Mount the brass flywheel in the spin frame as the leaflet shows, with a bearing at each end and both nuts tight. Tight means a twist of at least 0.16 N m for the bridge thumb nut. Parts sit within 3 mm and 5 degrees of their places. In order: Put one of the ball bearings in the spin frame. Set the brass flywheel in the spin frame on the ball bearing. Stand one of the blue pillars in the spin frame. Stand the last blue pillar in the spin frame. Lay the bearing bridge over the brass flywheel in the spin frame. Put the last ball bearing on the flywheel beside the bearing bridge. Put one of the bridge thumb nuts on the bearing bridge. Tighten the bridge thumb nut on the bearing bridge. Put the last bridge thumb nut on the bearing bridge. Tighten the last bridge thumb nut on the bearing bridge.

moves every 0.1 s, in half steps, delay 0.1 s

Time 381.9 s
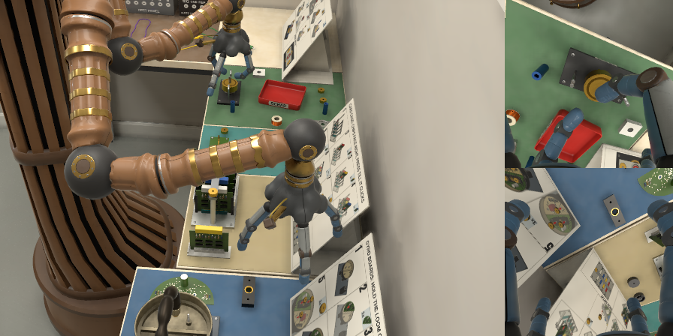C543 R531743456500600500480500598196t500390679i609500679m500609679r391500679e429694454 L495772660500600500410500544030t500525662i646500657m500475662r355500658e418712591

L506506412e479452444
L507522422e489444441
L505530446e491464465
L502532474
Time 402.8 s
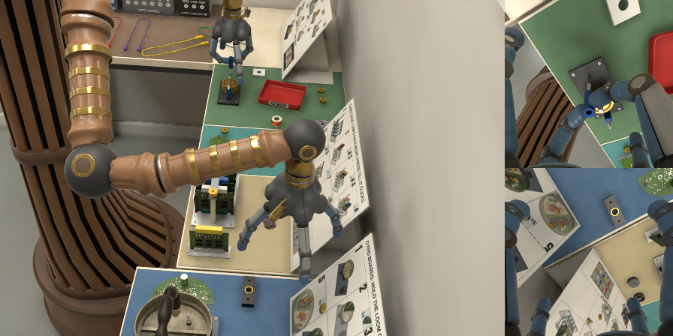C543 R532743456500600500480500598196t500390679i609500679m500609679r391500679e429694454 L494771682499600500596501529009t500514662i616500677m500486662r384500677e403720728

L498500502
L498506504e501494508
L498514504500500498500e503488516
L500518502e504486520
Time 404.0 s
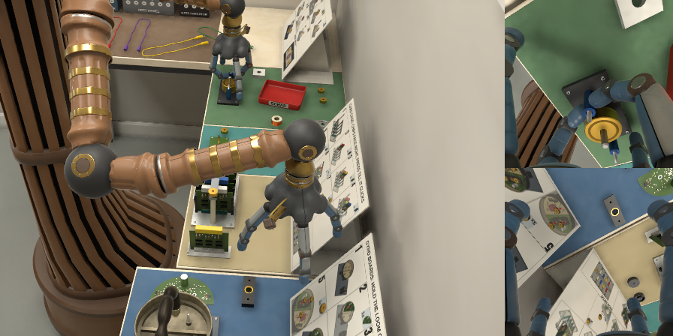C543 R531743456500600500480500598196t500390679i609500679m500609679r391500679e429694454 L494788682500600500596500529009t500514662i616500677m500486662r384500677e402717731

L498502502
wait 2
Lt500493495m500507496
Lt500500501m500501500
Lt500501500m500499500
Lt500502500m500499500
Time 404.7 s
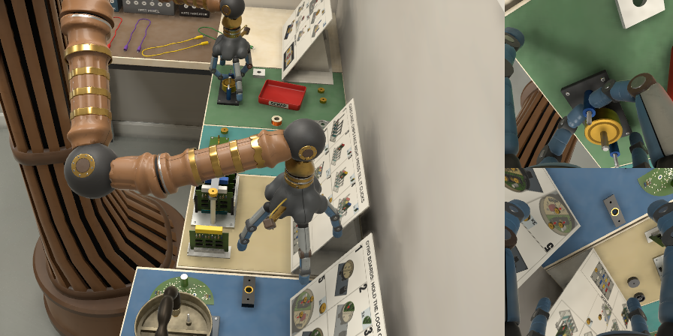C543 R531743456500600500480500598196t500390679i609500679m500609679r391500679e429694454 L494788682500600500596500529010t500514662i616500677m500485662r384500677e402717731

Lt500502499m500498500
Lt500503499i502500499m500497499r498500499
Lt500507500i513500493m500493500r486500493
Lt500506500i517500491m500494500r483500491
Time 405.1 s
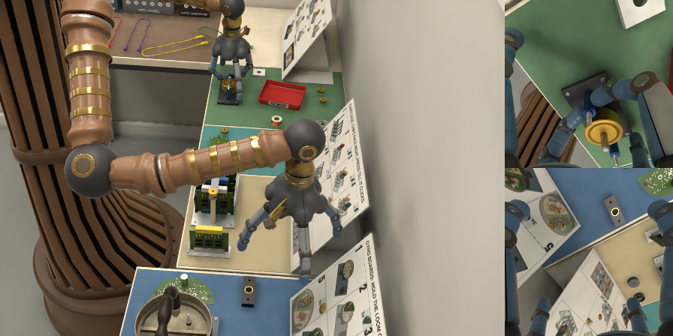C543 R531743456500600500480500598196t500390679i609500679m500609679r391500679e429694454 L494789682500600500596500529018t500519662i618500675m500481662r381500676e402717731

Lt500504501i522500487m500496501r483500490
Li517500489r487500491
L498486502i512500491r490500492e500504496
L498464502i507500494r491500493
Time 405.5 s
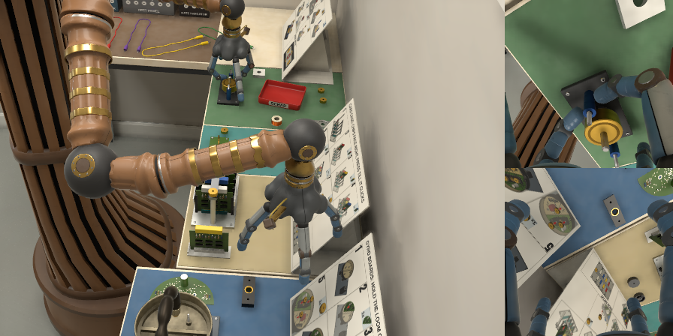C543 R531743456500600500480500598196t500390679i609500679m500609679r391500679e429694454 L494787682500600500596500529026t500523663i641500662m500477663r362500664e402718731

L505444494502494500500t500506500i505500496m500494500r492500493
L516430481504486502500t500509500m500491500
L529440466506478503500e571496490
L542466456508470503500t500504500e586500478
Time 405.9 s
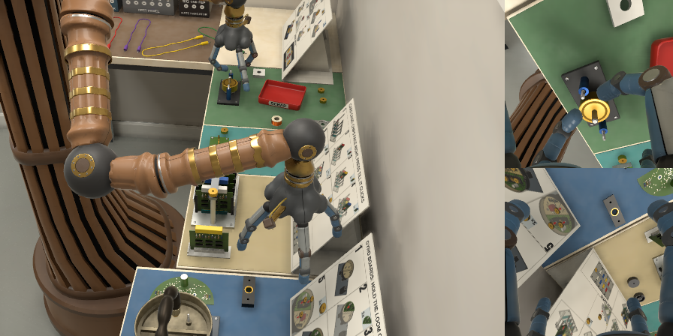C543 R531743456500600500480500598196t500390679i609500679m500609679r391500679e429694454 L498774678499600502592500538041t500531663i646500657m500470663r354500658e410717730

L551486450510464505500
L551496448510464505500
L549502448508464505500
L547504448508464505500e581500449
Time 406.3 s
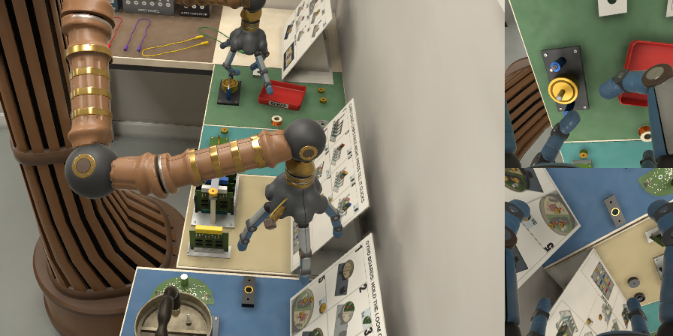C543 R532743456500600500480500598196t500390679i609500679m500609679r391500679e429694454 L509773667493599508578501562044t500532663i646500658m500469663r354500657e428721718

L547506448507464507500e593478468
L551504448507462507500e602462479
L555504447507460507500e604454477
L559504441505458507500e609444470
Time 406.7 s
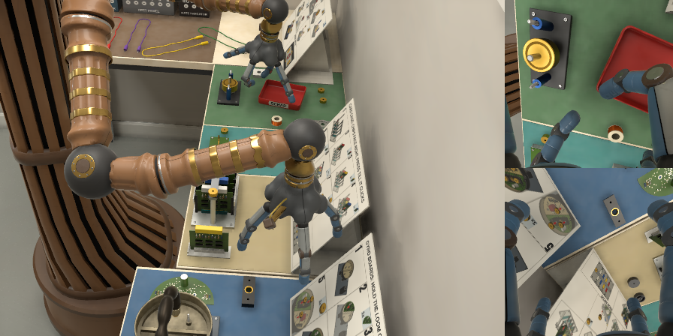C543 R531743456500600500480500598196t500390679i609500679m500609679r391500679e429694454 L520774655483598511556500583044t500532663i646500658m500468663r354500657e450714712

L562504437505456509500e610436464
L564504435503454510500e608430456
L562504439501456508500e591438446
L548502454499464506500e559462447
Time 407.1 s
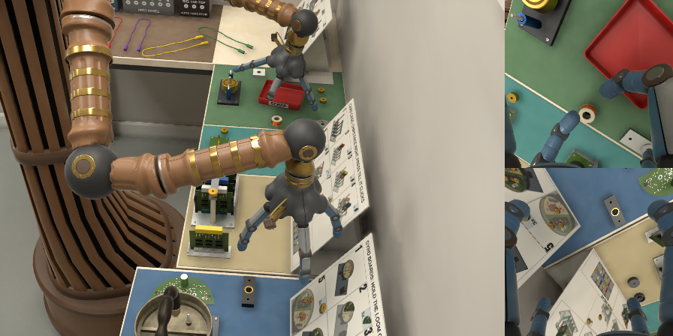C543 R532743456500600500480500598196t500390679i609500679m500609679r391500679e429694454 L534775641472596508525499597044t500532663i646500658m500468663r354500657e473700702

L531500471500476504500
L513500487498488500500
hold
hold
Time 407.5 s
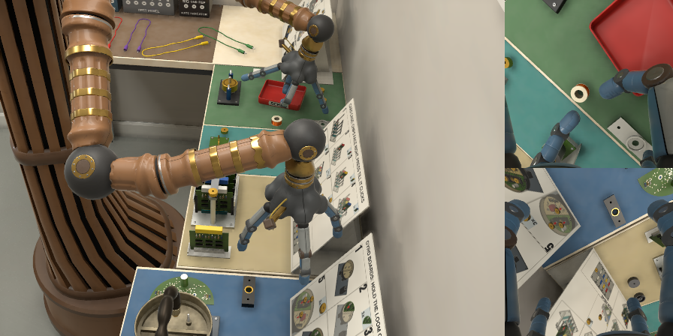C543 R531743456500600500480500598196t500390679i609500679m500609679r391500679e429694454 L539776636469595504514500599044t500532663i646500658m500468663r354500657e477698696

hold
hold
hold
L495510491
L492522481
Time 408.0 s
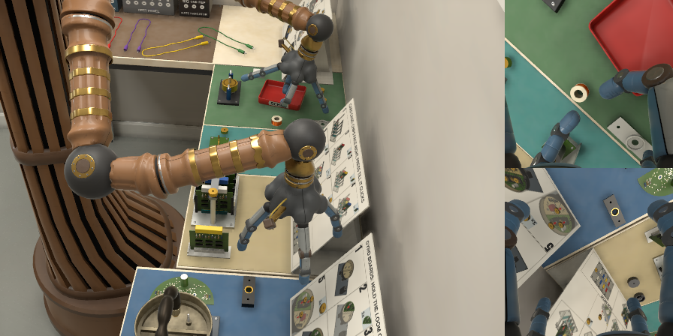C543 R531743456500600500480500598196t500390679i609500679m500609679r391500679e429694454 L539776637470595504514500599044t500532663i646500658m500468663r354500657e477698697

L490526479
L493524483
L497520492
L496514498
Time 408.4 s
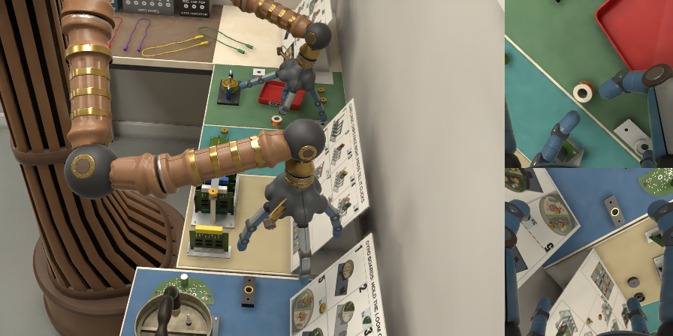C543 R531743456500600500480500598196t500390679i609500679m500609679r391500679e429694454 L538782632469595504514500599044t500532663i646500658m500468663r354500657e477700692

L496512500
L496512500
L490508501
L480502502
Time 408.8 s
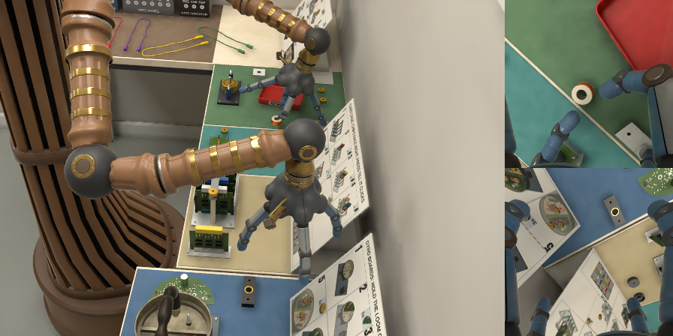C543 R531743456500600500480500598196t500390679i609500679m500609679r391500679e429694454 L537785632470595504514500599044t500532663i646500658m500468663r354500657e476701692

L468500501
L460498500
L456498502r502500502
L456500502e483512515
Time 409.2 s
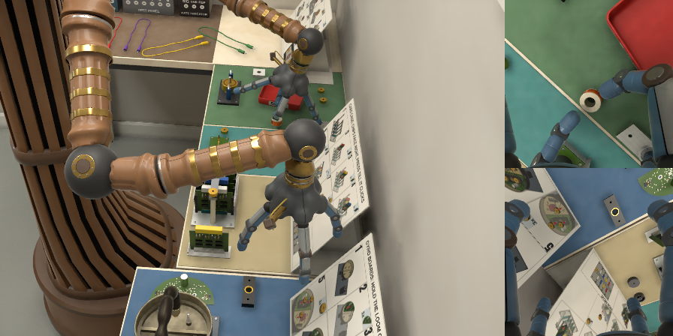C543 R531743456500600500480500598196t500390679i609500679m500609679r391500679e429694454 L531785631470595504514500599044t500532663i646500658m500468663r352500656e470705696

L456500502r503500503
L458500502r503500502
L464500501r502500501
L472500501r501499501
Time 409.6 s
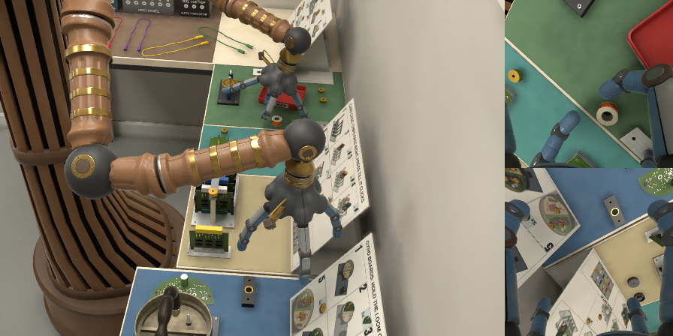C543 R531743456500600500480500598196t500390679i609500679m500609679r391500679e429694454 L522785631471596504514501599044t500532663i646500658m500468663r353500657e465708700

L484500503r500499500
hold
hold
L494500501r501500501
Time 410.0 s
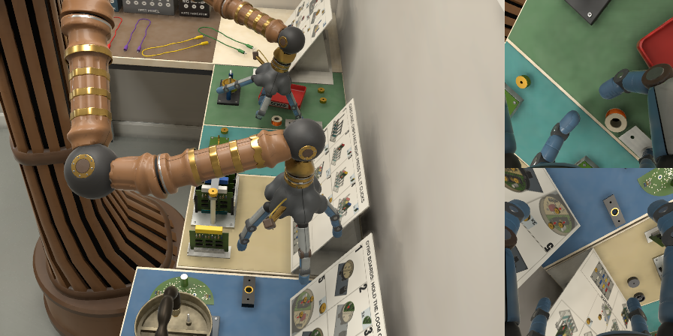C543 R531743456500600500480500598196t500390679i609500679m500609679r391500679e429694454 L519785631471596504514500599044t500532663i646500658m500468663r354500658e464709700

L488502503r499500498
L486502503
L488500503r501500500
L492500501r500500499
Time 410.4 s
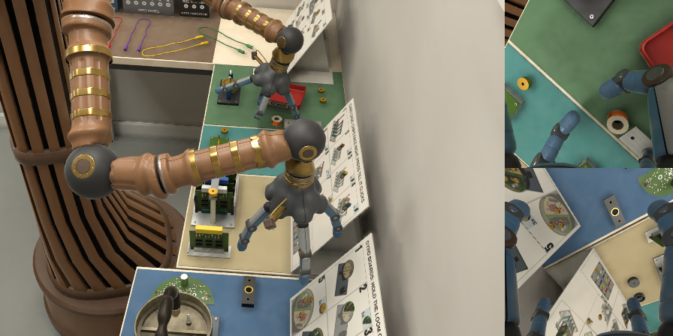C543 R531743456500600500480500598196t500390679i609500679m500609679r391500679e429694454 L518785632471596504514500599044t500532663i646500658m500468663r354500658e462710701

L496498502t500502500m500498500r499500498
L502480500r499500498e526478504
L512464499500502500500r499500497e539460514
L547472496499502490500r495500495e542460502
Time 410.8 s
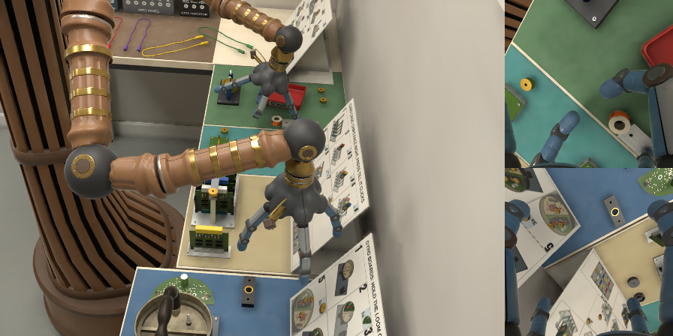C543 R531743456500600500480500598196t500390679i609500679m500609679r391500679e429694454 L518782631471596504514500599047t500534663i646500658m500467663r358500661e466706703

L579490491498502482500r495500496e539468485
L591508488496502478500e536476475
L596516486496502476500
L594520486494502475500r497500497e521494468
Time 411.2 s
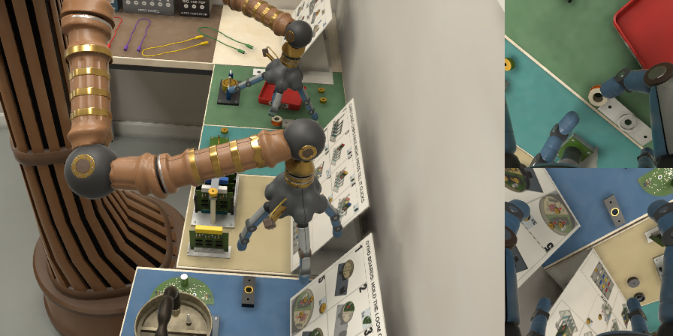C543 R531743456500600500480500598196t500390679i609500679m500609679r391500679e429694454 L533781630482598503516500599048t500534663i646500658m500467663r357500660e472701701

L587520490494502475500e515500469
L565516494496502480500
L542508498497502486500r497500497
L520502500499500490500r496500496
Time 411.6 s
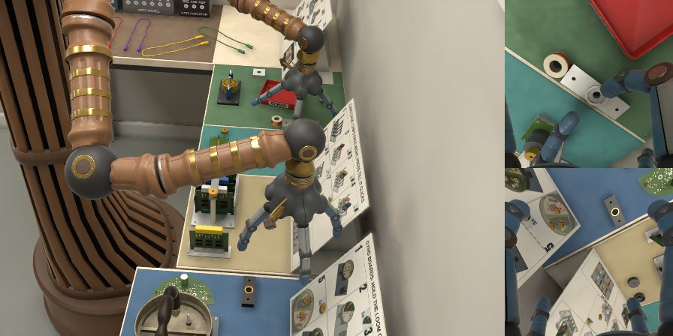C543 R532743456500600500480500598196t500390679i609500679m500609679r391500679e429694454 L552785627496600500518500598048t500534663i646500658m500467663r357500660e476700695

L506500501
hold
hold
L496516502
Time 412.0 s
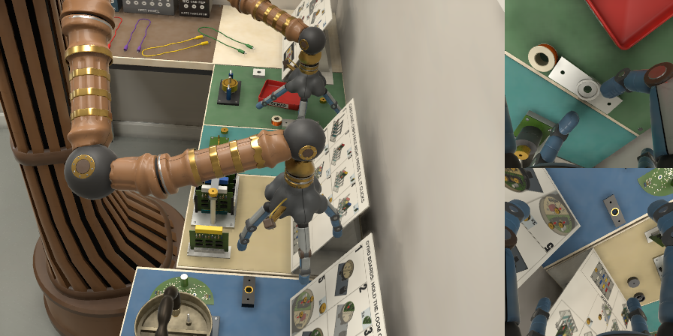C543 R531743456500600500480500598196t500390679i609500679m500609679r391500679e429694454 L555786626500600500518500598048t500534663i646500658m500467663r357500660e476700694

L494534501
L494538501
L496532502
L496526500
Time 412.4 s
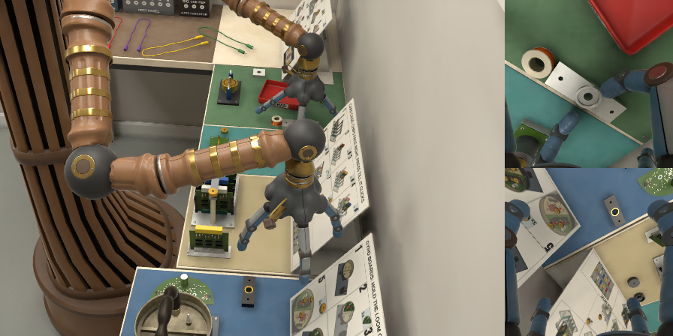C543 R531743456500600500480500598196t500390679i609500679m500609679r391500679e429694454 L554793626500600500518500598048t500534663i646500658m500467663r357500660e475702692

L498518502
L498508502
hold
L498500502t500498500m500502500r497500497
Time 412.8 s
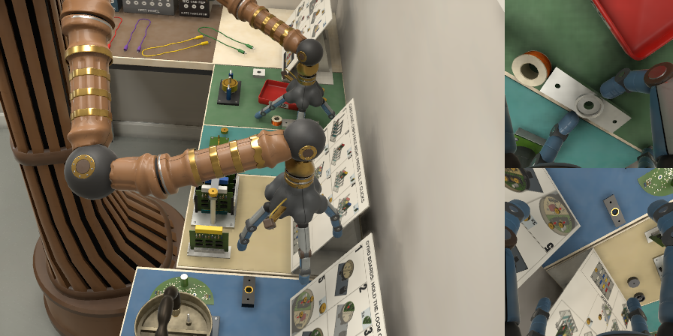C543 R531743456500600500480500598196t500390679i609500679m500609679r391500679e429694454 L554796626500600500518500598048t500534662i646500658m500467663r357500660e474703691

Lt500496500m500505500
Lm499500500
Lm500499500
hold
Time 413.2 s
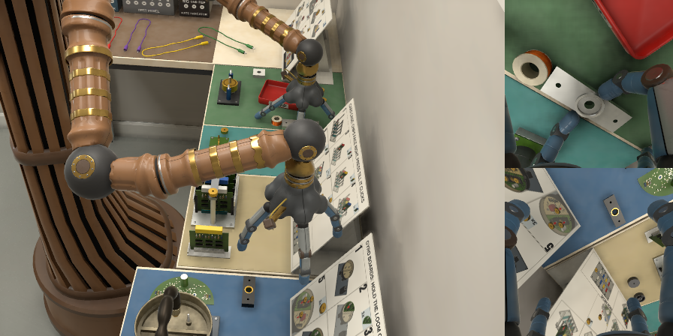C543 R531743456500600500480500598196t500390679i609500679m500609679r391500679e429694454 L554796626500600500518500598043t500530662i646500658m500468663r358500661e474703691

Lt500495500
hold
Lt500500501
Lt500498498i498500501m500509496r498500498
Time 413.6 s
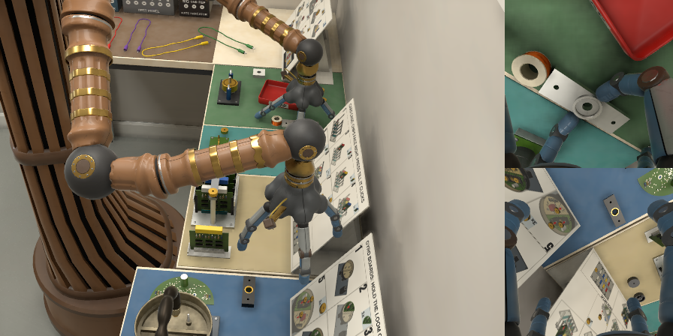C543 R531743456500600500480500598196t500390679i609500679m500609679r391500679e429694454 L554796626500600500518500598040t500526662i646500658m500466662r358500661e474703691

Lt500494495i495500504m500516492r502500501
Lt500488492i492500507m500521488r506500504
Li492500506m500517490r507500505
Lt500488493i492500506r507500505
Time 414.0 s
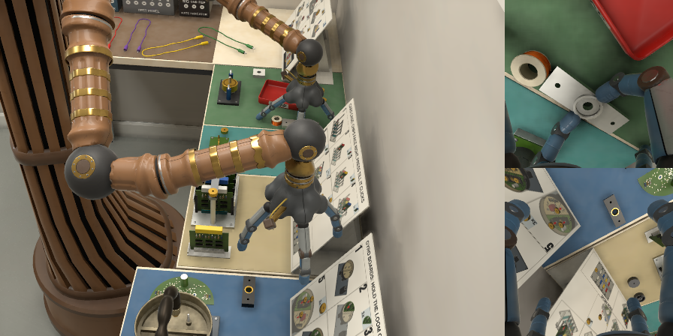C543 R531743456500600500480500598196t500390679i609500679m500609679r391500679e429694454 L554796626501600500518500598034t500525661i640500663m502472660r364500666e474703691

Li492500506m497517490r506500504
Lt500488492i492500506r505500503
L496500502m497518489r504500503
L496478502
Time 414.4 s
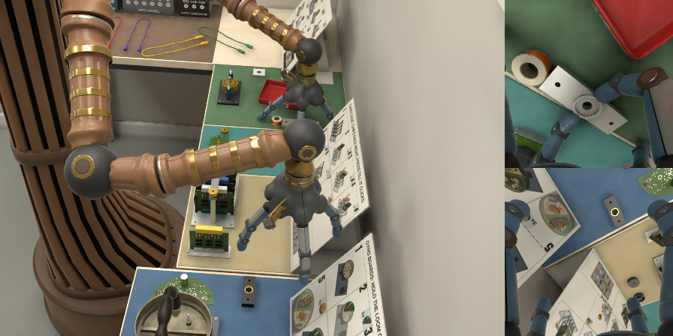C543 R531743456500600500480500598196t500390679i609500679m500609679r391500679e429694454 L554795626501600500518500598034t500525662i637500665m502471661r368500669e474703692

L496452502i492500506
L491422507500494502500i492500505e510478523
L478404516500486502500e501480536
L455414532500470502500e478502546
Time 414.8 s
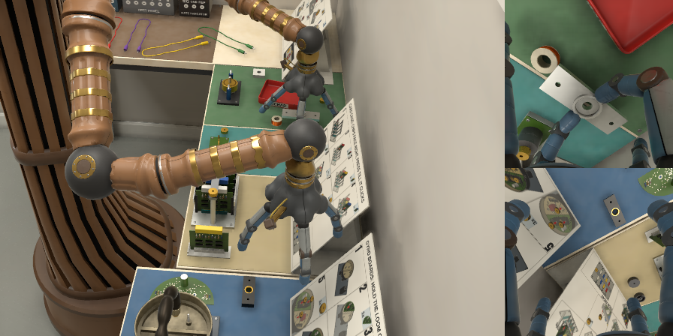C543 R532743456500600500480500598196t500390679i609500679m500609679r391500679e429694454 L552780628501600500513500599034t500525662i626500672m502471661r372500672e474700698

L434436546500452502500i496500502m497518489e451526550
L420464559500440502500i495500502e428546546
L412486564500434502500e410556536
L408498566500432504500i495500502e401560527
